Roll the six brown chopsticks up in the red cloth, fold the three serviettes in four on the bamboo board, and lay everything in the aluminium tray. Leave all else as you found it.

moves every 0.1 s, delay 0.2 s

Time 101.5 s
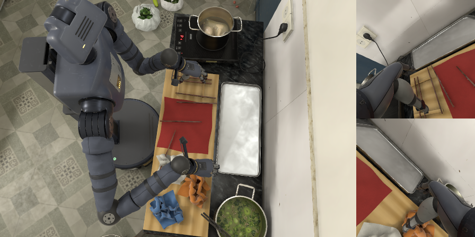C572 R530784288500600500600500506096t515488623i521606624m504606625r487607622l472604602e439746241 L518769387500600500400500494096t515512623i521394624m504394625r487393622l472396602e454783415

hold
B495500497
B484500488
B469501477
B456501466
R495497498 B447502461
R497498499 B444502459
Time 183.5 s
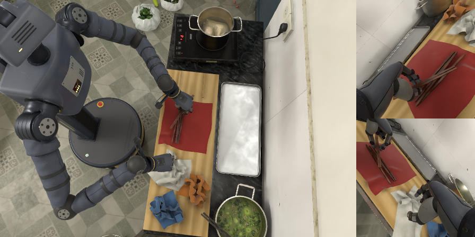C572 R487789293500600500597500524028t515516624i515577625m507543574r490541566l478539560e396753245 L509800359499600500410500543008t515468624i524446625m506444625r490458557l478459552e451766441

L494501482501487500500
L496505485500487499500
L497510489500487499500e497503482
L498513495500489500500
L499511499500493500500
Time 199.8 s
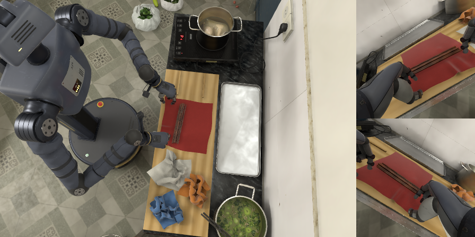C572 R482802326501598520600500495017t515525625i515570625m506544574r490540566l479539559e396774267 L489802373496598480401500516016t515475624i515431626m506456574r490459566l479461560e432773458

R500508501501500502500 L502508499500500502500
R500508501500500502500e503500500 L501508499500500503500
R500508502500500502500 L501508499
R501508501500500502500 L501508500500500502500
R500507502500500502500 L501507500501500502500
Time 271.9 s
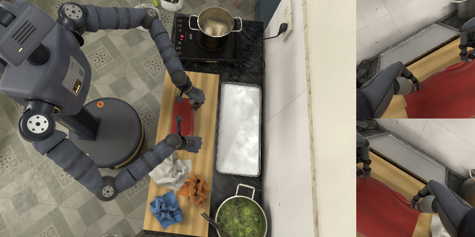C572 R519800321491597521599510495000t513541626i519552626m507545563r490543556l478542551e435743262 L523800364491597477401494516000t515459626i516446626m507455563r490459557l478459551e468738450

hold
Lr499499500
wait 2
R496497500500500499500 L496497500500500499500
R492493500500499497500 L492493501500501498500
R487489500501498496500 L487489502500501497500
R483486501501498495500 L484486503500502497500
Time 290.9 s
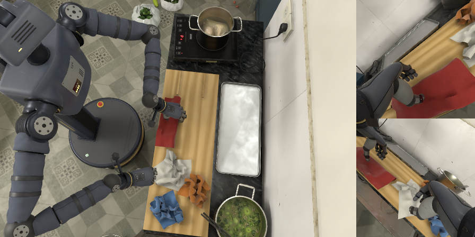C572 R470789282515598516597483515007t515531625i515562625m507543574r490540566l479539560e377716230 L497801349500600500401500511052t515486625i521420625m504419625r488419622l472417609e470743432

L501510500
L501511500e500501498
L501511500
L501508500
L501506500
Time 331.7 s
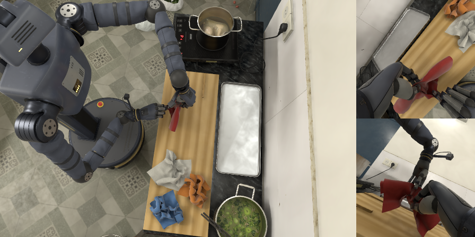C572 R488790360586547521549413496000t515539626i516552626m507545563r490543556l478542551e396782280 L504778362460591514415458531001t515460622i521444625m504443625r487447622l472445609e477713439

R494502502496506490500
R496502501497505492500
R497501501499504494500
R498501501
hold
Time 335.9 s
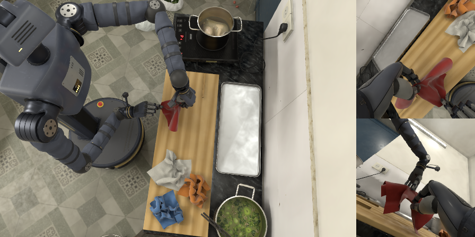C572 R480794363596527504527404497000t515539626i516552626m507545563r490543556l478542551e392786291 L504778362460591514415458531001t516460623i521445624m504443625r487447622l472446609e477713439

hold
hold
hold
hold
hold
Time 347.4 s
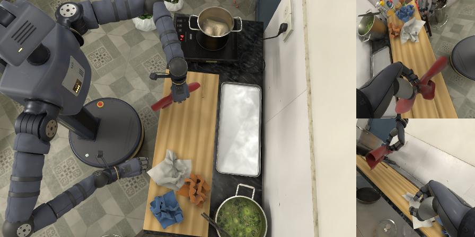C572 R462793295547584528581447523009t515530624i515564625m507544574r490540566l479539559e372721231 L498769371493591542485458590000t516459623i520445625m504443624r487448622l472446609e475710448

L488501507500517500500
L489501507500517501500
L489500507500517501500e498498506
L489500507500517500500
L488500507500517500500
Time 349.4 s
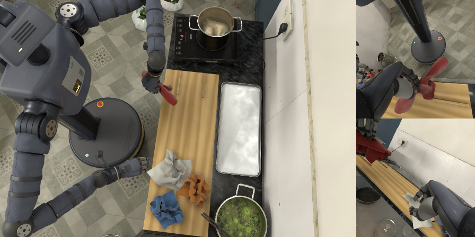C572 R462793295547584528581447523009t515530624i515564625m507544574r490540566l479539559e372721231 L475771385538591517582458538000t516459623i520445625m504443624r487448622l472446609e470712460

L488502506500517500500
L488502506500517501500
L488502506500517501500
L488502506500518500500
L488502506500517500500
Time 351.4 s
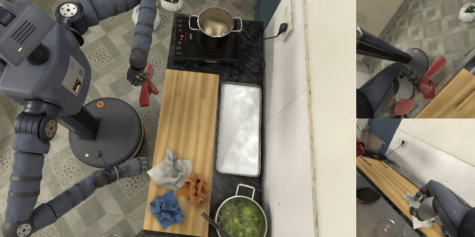C572 R462793295547584528581447523009t515530624i515564625m507544574r490540566l479539559e372721231 L460774392540591486585458469000t516459623i520445625m504443624r487448622l472446609e468712464

hold
hold
hold
hold
hold
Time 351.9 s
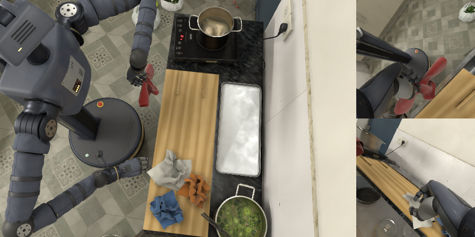C572 R462793295547584528581447523009t515530624i515564625m507544574r490540566l479539559e372721231 L460774392540591486585458469000t516459623i520445625m504443624r487448622l472446609e468712464

hold
hold
hold
hold
hold
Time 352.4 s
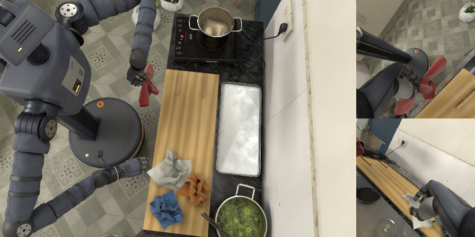C572 R462793295547584528581447523009t515530624i515564625m507544574r490540566l479539559e372721231 L460774392540591486585458469000t516459623i520445625m504443624r487448622l472446609e468712464

hold
hold
hold
hold
hold
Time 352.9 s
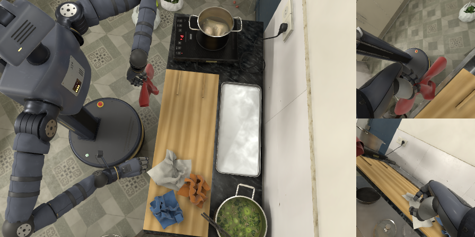C572 R462793295547584528581447523009t515530624i515564625m507544574r490540566l479539559e372721231 L460774392540591486585458469000t516459623i520445625m504443624r487448622l472446609e468712464

hold
hold
hold
hold
hold
hold
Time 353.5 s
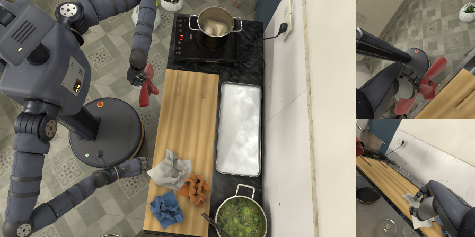C572 R462793295547584528581447523009t515530624i515564625m507544574r490540566l479539559e372721231 L460774392540591486585458469000t516459623i520445625m504443624r487448622l472446609e468712464

hold
hold
hold
hold
hold
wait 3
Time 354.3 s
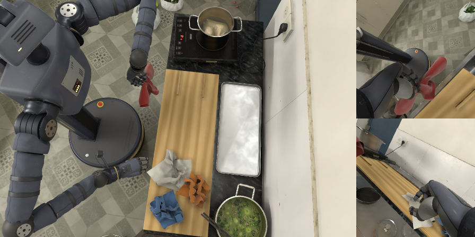C572 R462793295547584528581447523009t515530624i515564625m507544574r490540566l479539559e372721231 L460774392540591486585458469000t516459623i520445625m504443624r487448622l472446609e468712464

hold
hold
hold
hold
hold
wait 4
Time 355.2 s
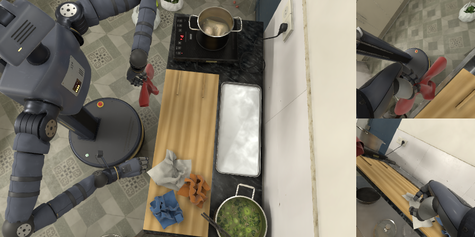C572 R462793295547584528581447523009t515530624i515564625m507544574r490540566l479539559e372721231 L460774392540591486585458469000t516459623i520445625m504443624r487448622l472446609e468712464

hold
hold
hold
hold
hold
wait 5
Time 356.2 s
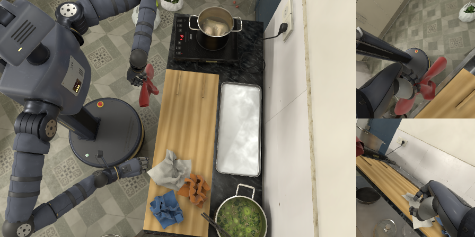C572 R462793295547584528581447523009t515530624i515564625m507544574r490540566l479539559e372721231 L460774392540591486585458469000t516459623i520445625m504443624r487448622l472446609e468712464

hold
hold
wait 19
L500502499501500501500
L500504499502500503500
L501507499504500505500
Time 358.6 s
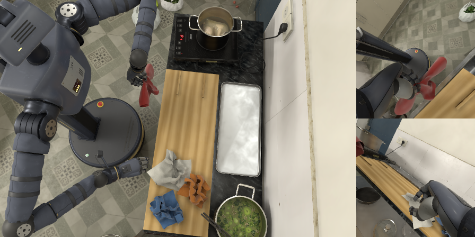C572 R462793295547584528581447523009t515530624i515564625m507544574r490540566l479539559e372721231 L460774392540591486585458469000t516459623i520445625m504443624r487448622l472446609e468712464

L502508499506499506500
L502509499507499506500
L502509498507499506500
L501509498506499506500
L501509499506499506500i500505498
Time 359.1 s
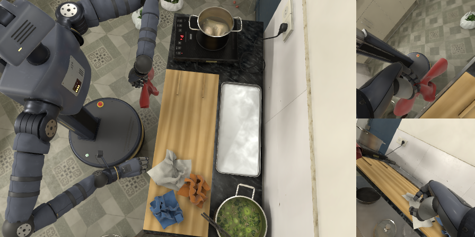C572 R462793295547584528581447523009t515530624i515564625m507544574r490540566l479539559e372721231 L461778391531595494589469467000t516459623i520444625m504443624r487448622l472446609e470714459

L501509499506499506500
L502509498506500506500
L502510499507500506500
L501510499507499506500
L501509499506499506500
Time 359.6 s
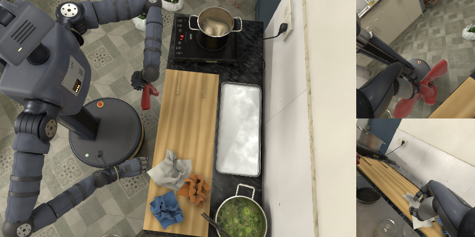C572 R462793295547584528581447523009t515530624i515564625m507544574r490540566l479539559e372721231 L461783391520598506592483465000t516459622i521444625m504443624r487448622l472446609e473718452

L502509498506499506500
L502510499506499506500
L502510499506499506500
L501507499505499505500
L501505499504500504500
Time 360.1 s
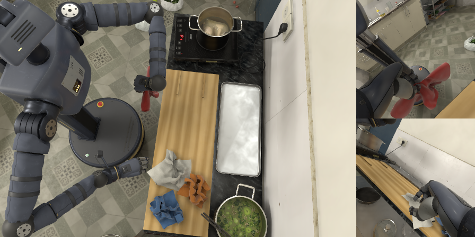C572 R462793295547584528581447523009t515530624i515564625m507544574r490540566l479539559e372721231 L461788391508598518594499466000t516459622i521444625m504443624r487448622l472446609e474722445

hold
L500501500
hold
hold
hold
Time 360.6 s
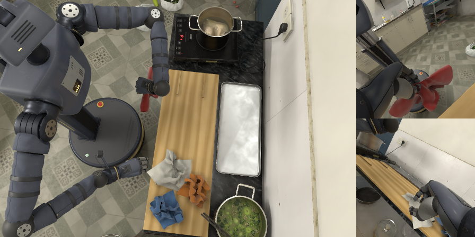C572 R462793295547584528581447523009t515530624i515564625m507544574r490540566l479539559e372721231 L462791391502597524594506466000t516459622i521444625m504444624r487448622l472446609e475725441

hold
hold
hold
hold
hold
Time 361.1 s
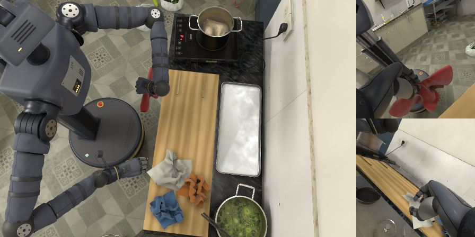C572 R462793295547584528581447523009t515530624i515564625m507544574r490540566l479539559e372721231 L462791391502597524594506466000t516459622i521444625m504444624r487448622l472446609e475725441

hold
hold
hold
hold
hold
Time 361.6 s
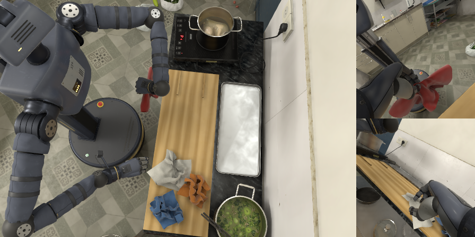C572 R462793295547584528581447523009t515530624i515564625m507544574r490540566l479539559e372721231 L462791391503597524594506466000t516459622i521444625m504444624r487448622l472446609e475725441

hold
hold
hold
hold
hold
L503499500e502495498
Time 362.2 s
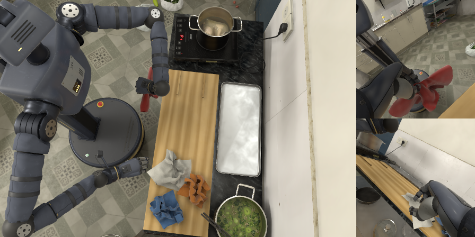C572 R462793295547584528581447523009t515530624i515564625m507544574r490540566l479539559e372721231 L462791391503597524594506466000t516459622i521444625m504444624r487448622l472446609e475725441

L506499499
L510499499
L513499499
L514499499
L513499499e503492493
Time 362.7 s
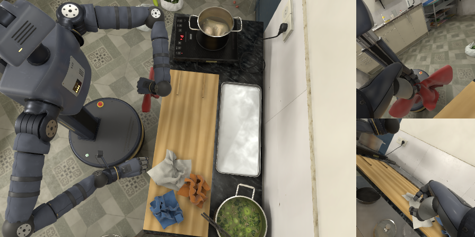C572 R462793295547584528581447523009t515530624i515564625m507544574r490540566l479539559e372721231 L464791390502597524594506466000t516459622i521444625m504444624r487448622l472446609e475723440

L513499499e503490494
L514499498e503491492
L514499498e502493494
L514499499
L514500499
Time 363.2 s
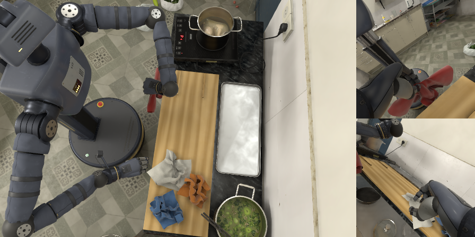C572 R462793295547584528581447523009t515530624i515564625m507544574r490540566l479539559e372721231 L472790390502597524594506466000t516459622i521444625m504444624r487448622l472446609e476720437

L514500499
L513500499e502497492
L513501498e502495491
L513502498e502495490
L513502499e501495493
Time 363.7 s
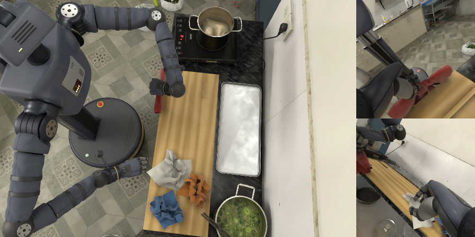C572 R462793295547584528581447523009t515530624i515564625m507544574r490540566l479539559e372721231 L479790389502597524594506466000t516459622i521444625m504444624r487448622l472446609e477719434

L513503500499500500500e501498494
L512504499e500501495
L512506499499500500500e500503493
L511507499498500500500
L509506500
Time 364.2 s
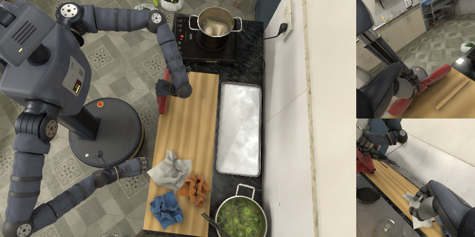C572 R462793295547584528581447523009t515530624i515564625m507544574r490540566l479539559e372721231 L486792388502597523594506466000t516459622i521444625m504444624r487448622l472446609e478717430

L506505500
hold
hold
hold
hold
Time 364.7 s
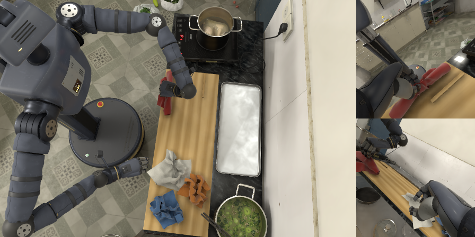C572 R462793295547584528581447523009t515530624i515564625m507544574r490540566l479539559e372721231 L490795388502598521594506466000t516459622i521444625m504444624r487448622l472446609e478719427

L500500500499500500500
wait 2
L500499500
hold
L500500500
L500502500498501499500
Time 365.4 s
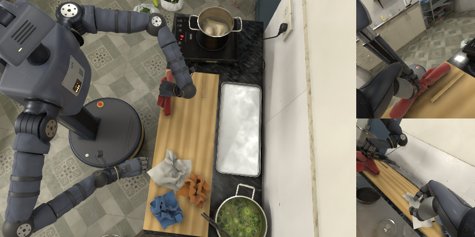C572 R462793295547584528581447523009t515530624i515564625m507544574r490540566l479539559e372721231 L490795388502598521594505466000t516459622i521444625m504444624r487448622l472446609e478719428

L501503500497502499500
L501504501495503498500
L500505501494504498500
L500505501494504498500
L500505501494504498500
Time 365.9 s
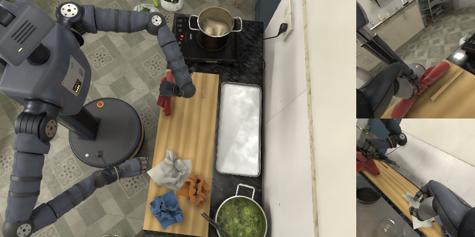C572 R462793295547584528581447523009t515530624i515564625m507544574r490540566l479539559e372721231 L491796388504599516593502464000t516459622i521445625m504444624r487448622l472446609e477719430

L501506501494504498500
L501505501495504498500
L501504501496503498500
hold
L500501500499500500500
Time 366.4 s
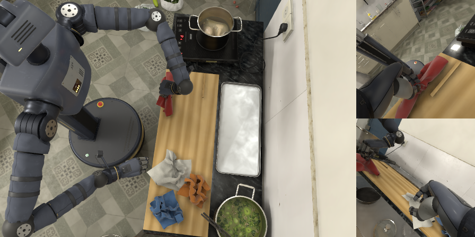C572 R462793295547584528581447523009t515530624i515564625m507544574r490540566l479539559e372721231 L491799388508599506590495457000t516459622i521445625m504444624r487448622l472446609e477720435

L499500500499500500500
L499500500
L500500500
hold
Lt500497499i500503499m501500500r500498500l500498500
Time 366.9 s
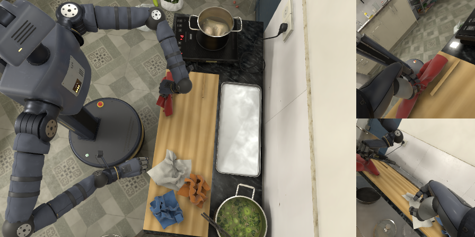C572 R462793295547584528581447523009t515530624i515564625m507544574r490540566l479539559e372721231 L491800388510599502589492456000t516459622i521445625m504444624r487448622l472446609e477720436

Lt499505501i500496500m500494501r500492500l499493500
Lt499514502i500488501m500489501r500483501l500486500
Lt499516502i500487501m500488501r501488500l500486500
Lr501492499
Lm500497500r500496499l500495500
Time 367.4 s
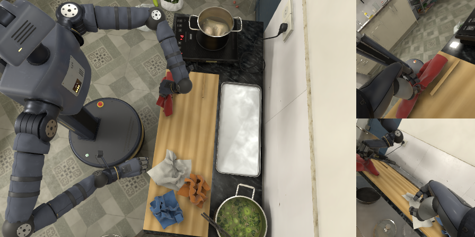C572 R462793295547584528581447523009t515530624i515564625m507544574r490540566l479539559e372721231 L492800388510599502589492456004t516461623i521443625m504440625r487443622l472442609e477720436

hold
hold
hold
hold
hold
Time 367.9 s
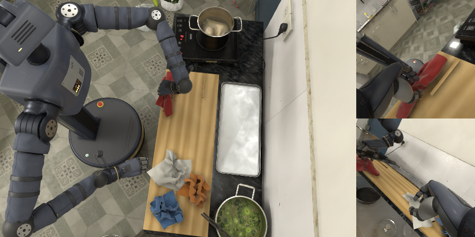C572 R462793295547584528581447523009t515530624i515564625m507544574r490540566l479539559e372721231 L492800388510599502589492456029t515475625i521431626m504431625r487430622l472429609e477720436

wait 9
Rt500497500i500503500 L499496500499498498500
L499492501497495496500
L499487502496491495500
L498483502495489493500e497486522
L498482502494488492500
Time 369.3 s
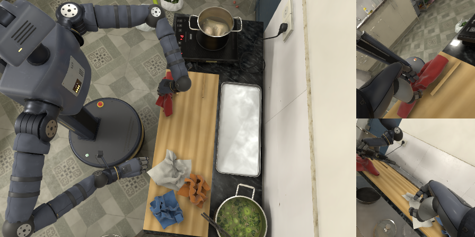C572 R462793295547584528581447523013t515527624i515566625m507544574r490540566l479539559e372721231 L491798388514599500591488461029t515475625i521431626m504431625r487430622l472429609e476719439

L497483502494488493500
L498487502496487495500
L497491503497486497500
L497494503498485499500
L497496504499484500500
